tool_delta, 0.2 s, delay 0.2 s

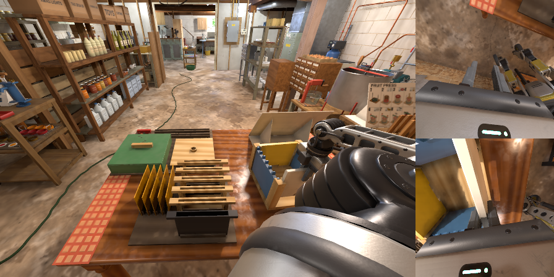R 364 452 388, 0 100 0, 12 0 -99, 14. L -398 317 33, 0 100 0, 99 0 11, 34. Base. Head -46 36. Camera 646, 0 58 81, 100 0 0

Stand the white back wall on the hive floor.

R500500546500500500486 L500500500 B500500500
